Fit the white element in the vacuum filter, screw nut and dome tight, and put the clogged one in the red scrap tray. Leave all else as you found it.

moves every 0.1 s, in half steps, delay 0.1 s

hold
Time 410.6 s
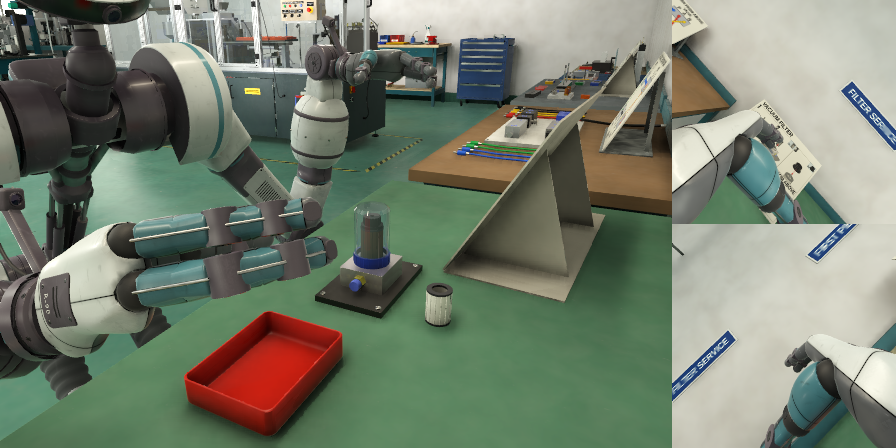C522 R490534334592495539534460415119t521487652i530630654m506630655e335610340 L531524511510517402401502490119t521513652i530370654m506370654e473628568

hold
Li501500500m501500500
Li503500500m502500500
Lm503500500
Li502499500
hold
Li501500500
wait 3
L500498498502500500500
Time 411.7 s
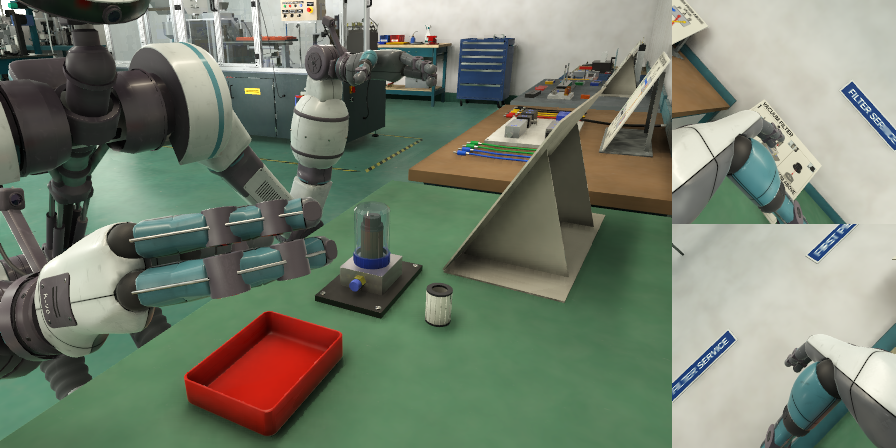C522 R490534334592495539534460415119t521487652i530630654m506630655e335610340 L531524511510517402401502490119t521514652i534370654m509370654e473628568

L500496498503502497500
L501494496505502495500e503488516
L501494494509504494500
L500492490511504494500e506476527
L499488488514506491500e507472531
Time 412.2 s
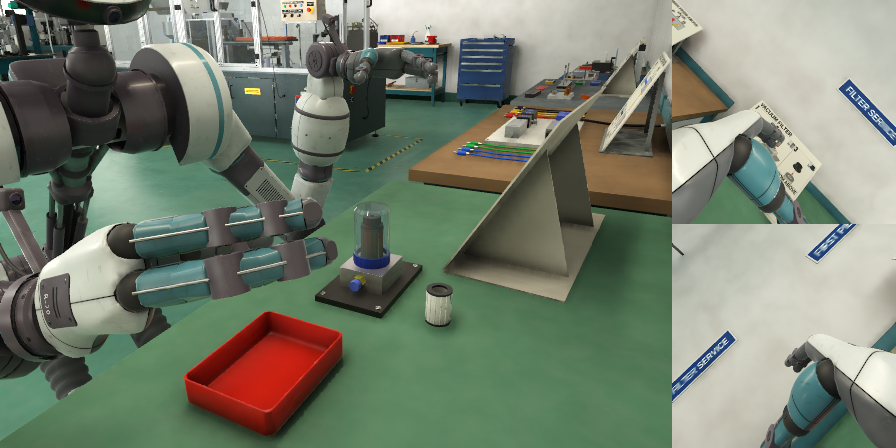C522 R490534334592495539534460415119t521487652i530630654m506630655e335610340 L531523511509519402400504491119t521514652i534370654m509370654e474626571

L501488484516506488500e508466537
L500486482518508488500e513462540
L499486478520510488500e515456542
L501486475521512485500e516450544
L500486471523512485500e516446546
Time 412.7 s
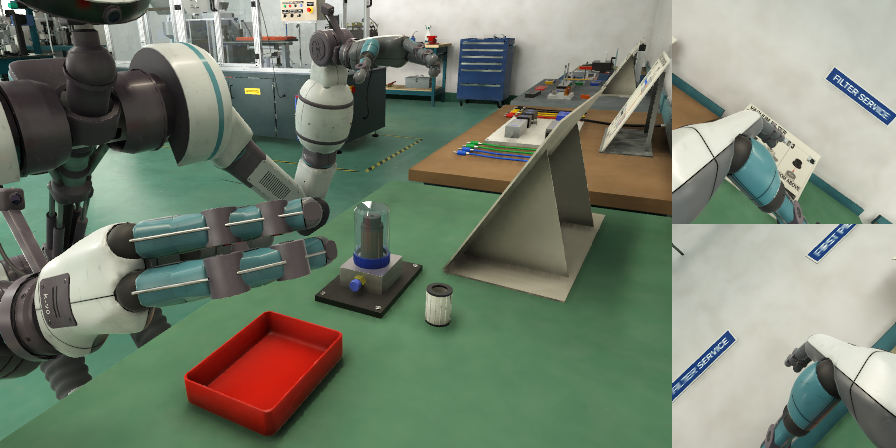C522 R489534334592495539534460415119t521487652i530630654m506630655e335610340 L531521507506532406401514498119t521514652i534370654m509370654e477617581

L501486467525512484500e519440549
L500486463525514482500e522432544
L499488459527516482500e524428544
L499490457529518481500e526422544
L500490451529520481500e529416541
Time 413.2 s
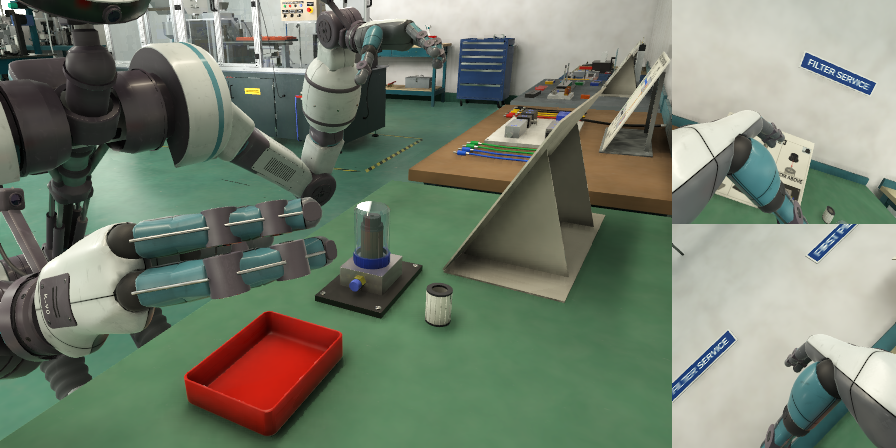C522 R490534334592495539534460415119t521487652i530630654m506630655e335610340 L531518498501554416405527517119t521514652i534370654m509370654e482601593

L499494447529522481500e532414534
L498496445529524481500e535412527
L497502441529524481500e534410523
L497504437529526481500e537408519
L494508436527526482500e539406508
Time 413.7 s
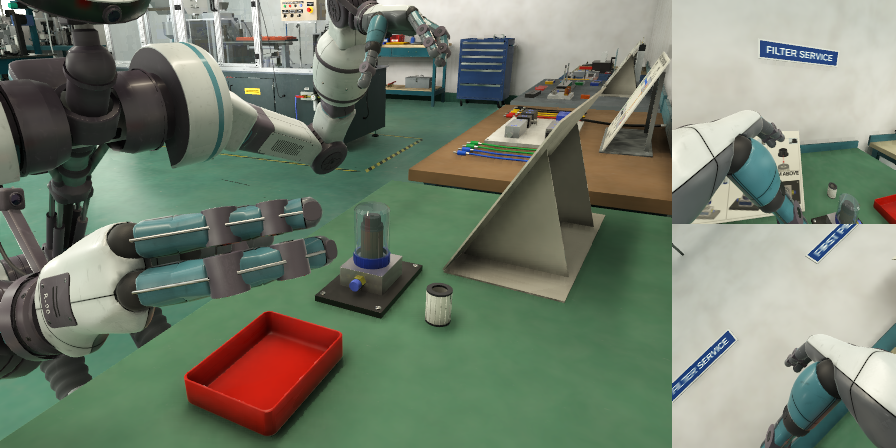C522 R490534334592495539534460415119t521487652i530630654m506630655e335610340 L530517485497575434417534543119t521514652i534370654m509370654e491577601

L494512434527528482500e541410501
L491516432527528484500e544410495
L491518432525530484500e543408489
L489522431524530487500e542412485
L487528431522530487500e542414475
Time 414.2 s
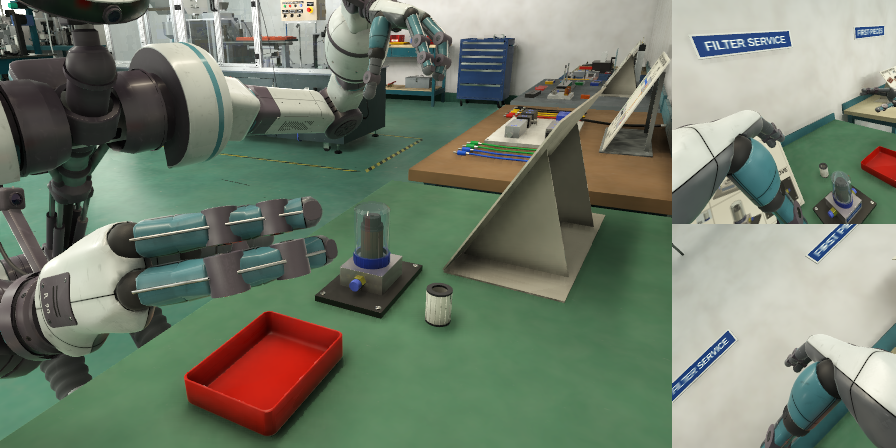C522 R490534334592495539534460415119t521487652i530630654m506630655e335610340 L529521469495590456436531570119t521514652i534370654m509370654e502553601

L485530432522530487500
L486532436520530488500
L484534436518530490500
L481536439517530492500
L479538441517530492500
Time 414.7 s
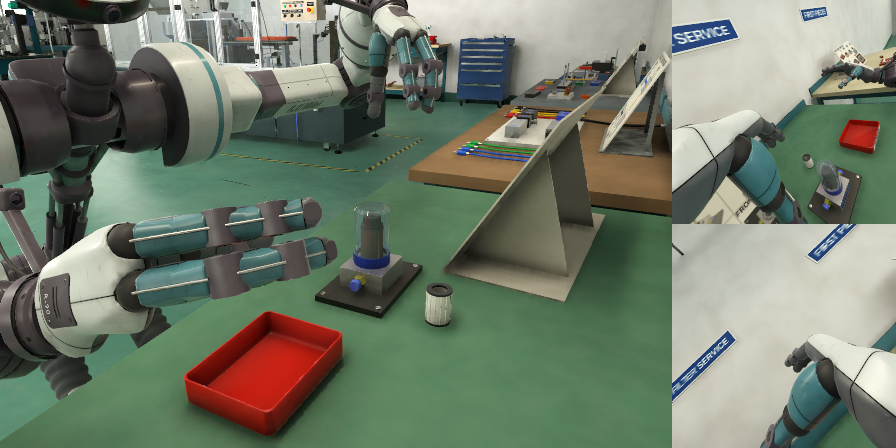C522 R490534334592495539534460415119t521487652i530630654m506630655e335610340 L525529453496597476461521590119t521514652i534370654m509370654e513532593

L480538445515528493500e537448453
L481538449513526493500e535456452
L480538453511524495500e533466452
L480536457509522496500
L479534460509522496500
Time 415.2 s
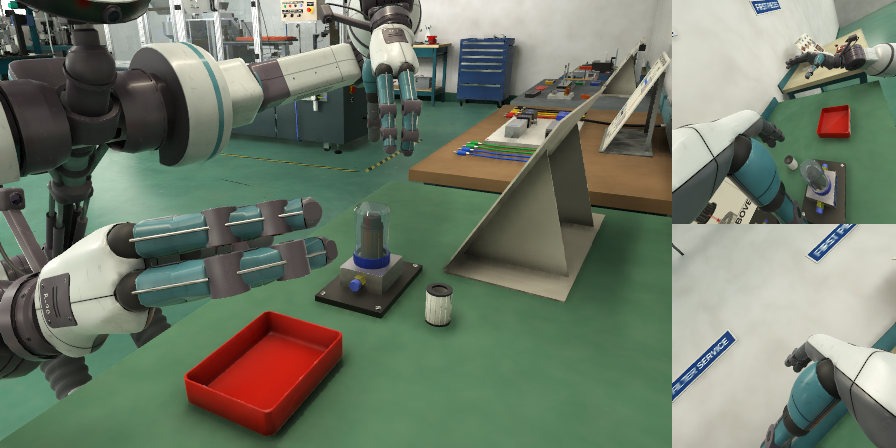C522 R490534334592495539534460415119t521487652i530630654m506630655e335610340 L520539440498600490485509598119t521514652i534370654m509370654e522519580

L480530463507520496500
L483528469505516497500
L486526474506514499500
L488522480504512499500
L488518484504510499500
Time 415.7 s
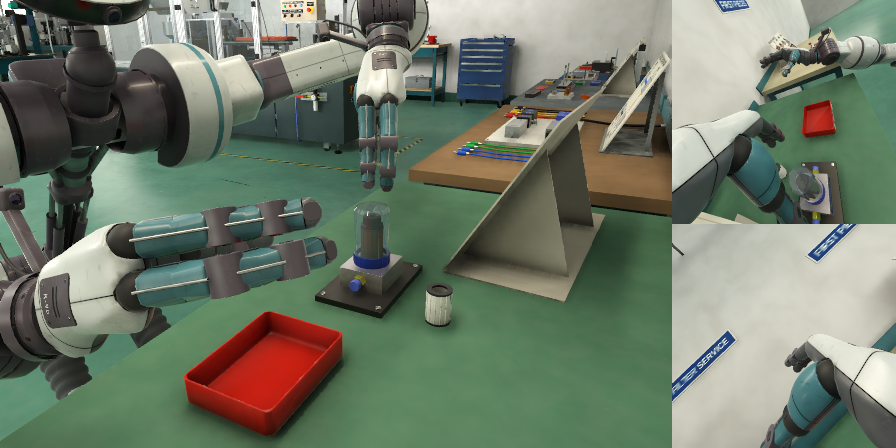C522 R489534334592495539534460415119t521487652i530630654m506630655e335610340 L516547431500600498502502600119t521514652i534370654m509370654e528512570

L489514488502508500500
L494508491
L497504495500502500500
hold
hold
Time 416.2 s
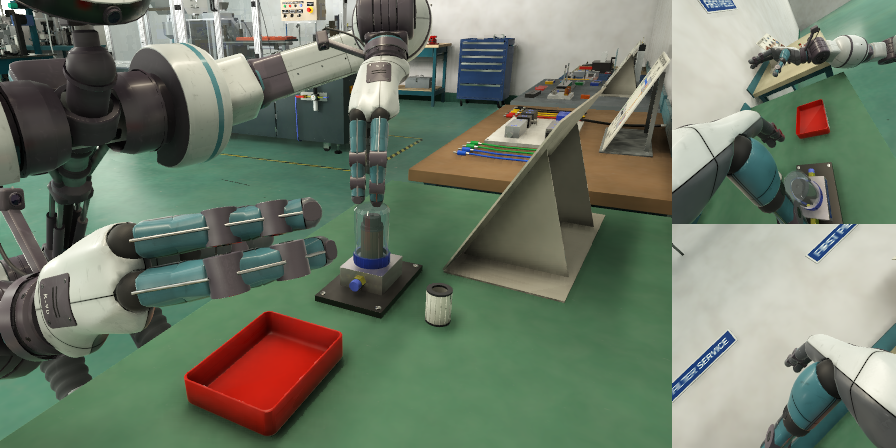C522 R490534334592495539534460415119t521487652i530630654m506630655e335610340 L514550428500600500508500600119t521514652i534370654m509370654e530510566

hold
L502510502500512500500t500497501i500506501m500503500
L505522503500526500500t500494501i500509501m500507500
L507538505500540500500t500491501i500511500m500509500
L508546507500550500500t500490500i500510500m500510500e514526487
